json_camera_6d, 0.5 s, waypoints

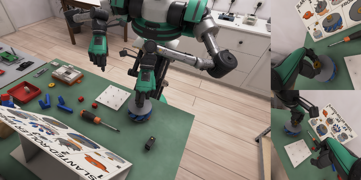R -148 -112 712, -4 73 69, 0 69 -73, 16, tips 15 25 125, 15 68 126, 6 44 74, -10 41 66, -21 39 59. L 21 41 660, -4 72 69, 10 -69 72, 22, tips 15 -28 124, 24 -64 126, 6 -65 125, -10 -42 56, -22 -41 51. Base. Camera 1408, 4 -72 -69
{"right": {"position": [-0.148, -0.112, 0.712], "rotation": [0.999, 0.026, 0.029, 0.003, 0.686, -0.727], "gripper": 0.016, "thumb": [0.015, 0.025, 0.125], "index": [0.015, 0.068, 0.126], "middle": [0.006, 0.044, 0.074], "ring": [-0.010, 0.041, 0.066], "little": [-0.021, 0.039, 0.059]}, "left": {"position": [0.021, 0.041, 0.660], "rotation": [-0.994, -0.100, 0.044, 0.101, -0.686, 0.720], "gripper": 0.022, "thumb": [0.015, -0.028, 0.124], "index": [0.024, -0.064, 0.126], "middle": [0.006, -0.065, 0.125], "ring": [-0.010, -0.042, 0.056], "little": [-0.022, -0.041, 0.051]}, "base": [0.000, 0.000, 0.000]}

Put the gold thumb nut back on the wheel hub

{"right": {"position": [-0.147, -0.112, 0.712], "rotation": [0.999, 0.026, 0.029, 0.003, 0.686, -0.727], "gripper": 0.016, "thumb": [0.015, 0.025, 0.125], "index": [0.015, 0.068, 0.126], "middle": [0.006, 0.043, 0.074], "ring": [-0.010, 0.041, 0.065], "little": [-0.021, 0.039, 0.059]}, "left": {"position": [0.020, 0.045, 0.663], "rotation": [-0.994, -0.100, 0.043, 0.100, -0.686, 0.721], "gripper": 0.008, "thumb": [0.018, -0.048, 0.118], "index": [0.022, -0.054, 0.123], "middle": [0.006, -0.056, 0.122], "ring": [-0.010, -0.042, 0.056], "little": [-0.022, -0.042, 0.050]}, "base": [0.000, 0.000, 0.000]}
